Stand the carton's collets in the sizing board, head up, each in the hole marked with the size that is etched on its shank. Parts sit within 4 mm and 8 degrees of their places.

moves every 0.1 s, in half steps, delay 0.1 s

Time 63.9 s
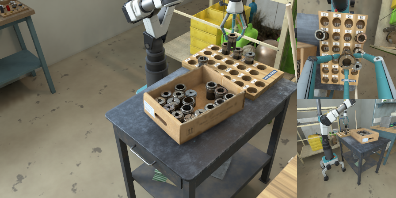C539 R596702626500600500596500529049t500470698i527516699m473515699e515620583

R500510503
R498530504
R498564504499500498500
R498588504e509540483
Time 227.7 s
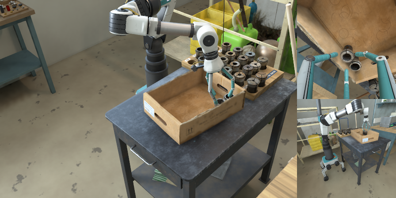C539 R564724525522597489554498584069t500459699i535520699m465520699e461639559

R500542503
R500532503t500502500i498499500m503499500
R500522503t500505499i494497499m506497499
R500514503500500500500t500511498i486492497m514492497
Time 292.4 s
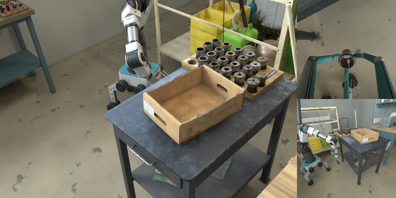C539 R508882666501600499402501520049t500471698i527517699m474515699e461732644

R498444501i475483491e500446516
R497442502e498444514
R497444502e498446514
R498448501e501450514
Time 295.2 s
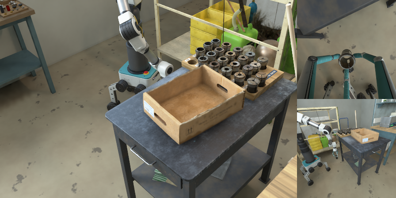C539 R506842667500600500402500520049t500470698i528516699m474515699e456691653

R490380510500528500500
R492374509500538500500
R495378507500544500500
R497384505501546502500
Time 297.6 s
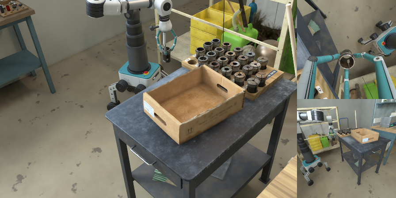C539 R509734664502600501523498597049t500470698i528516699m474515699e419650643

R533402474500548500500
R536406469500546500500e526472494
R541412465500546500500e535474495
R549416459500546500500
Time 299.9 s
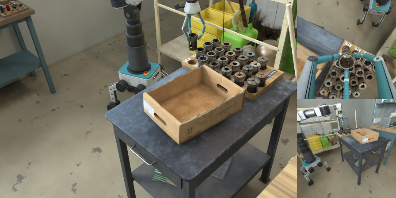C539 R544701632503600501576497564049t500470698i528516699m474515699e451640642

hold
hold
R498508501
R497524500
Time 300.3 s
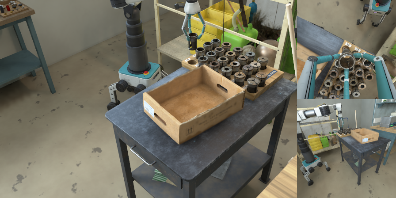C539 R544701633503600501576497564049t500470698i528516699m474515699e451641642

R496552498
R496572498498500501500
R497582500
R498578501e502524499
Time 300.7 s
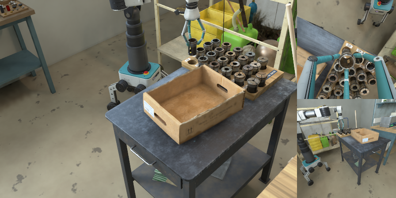C539 R544713632502600500576498564049t500470698i528516699m474515699e450645642

R498562504e504518499
R497546502e500512500
R498536504
R498532504
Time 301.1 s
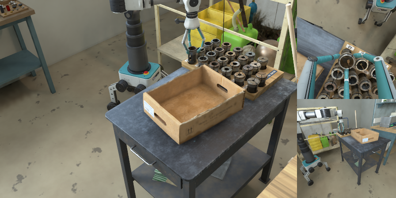C539 R544723632502600500576498564049t500470698i528516699m474515699e450647642

R498532504
R500528503
R500516503
hold
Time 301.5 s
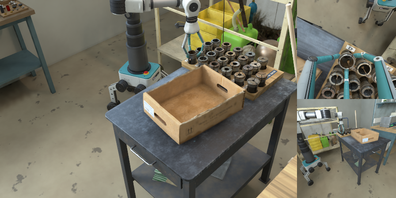C539 R544729632502600500576498564049t500470698i528516699m474515699e450649642

R500498503
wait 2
Rt500509498i487492496m512493496
Rt500501500i500500501m500500501
R498484504t500499500i501500500m499500500
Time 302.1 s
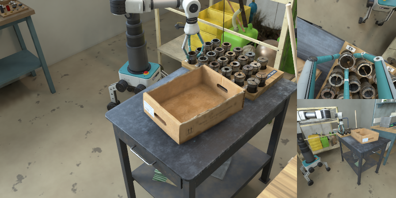C539 R544729632502600500576498564050t500469699i528516699m473515699e450649642

R498470504
R500444503t500499499i500500499m500500499
R498418501t500499499i500500499m500500499
R497394502500500503500t500493500i505503500m494504500
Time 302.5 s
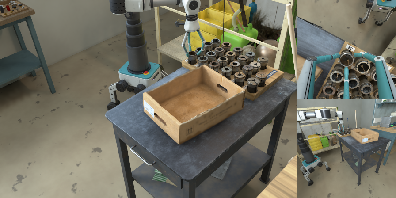C539 R544722632502600500576498564053t500468698i530517699m472516699e450647642

R491382505t500487501i511506500m488507500e501460502
R476378509t500483502i514508501m485509501
R454384513t500483501i514508500m485509501
R428402519
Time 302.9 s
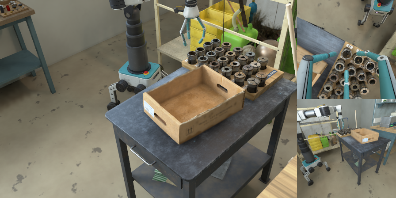C539 R540702633501600500577499564090t500449700i544525700m456525700e448641642

R405424522
R389452527
R380472529500500503500
R376488530
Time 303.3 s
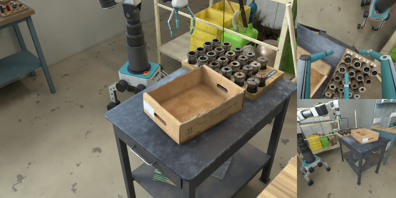C539 R523692637501600500577499564100t500444700i549528699m451528700e432640642

R377494529
R384498528
R397498525
R422498521
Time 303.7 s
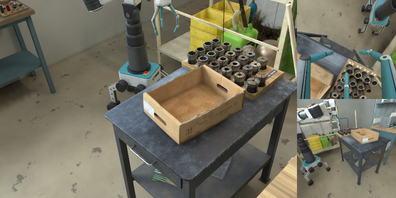C539 R503692641501600499577500564100t500444700i549528699m451528700e414643645

R448498515
R472496510
hold
R495498504501500502500
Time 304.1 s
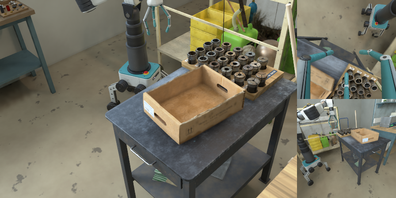C539 R496691643500600500576500564100t500444700i549528699m451528700e408645646

R500498503
hold
hold
hold
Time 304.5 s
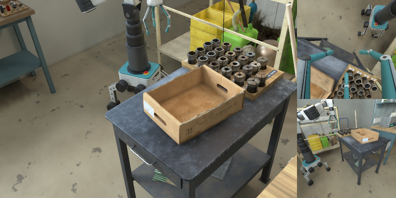C539 R496692643500600500577500564100t500444700i549528699m451528700e408644646

hold
hold
hold
hold
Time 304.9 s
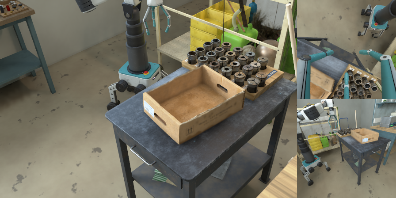C539 R496692643500600500577500564100t500444700i549528699m451528700e408644646

hold
hold
hold
hold
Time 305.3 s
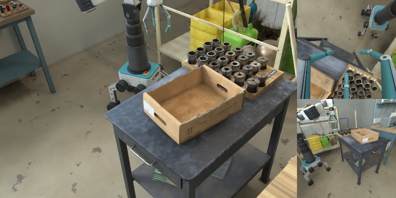C539 R496692643500600500577500564100t500444700i549528699m451528700e408644646

done
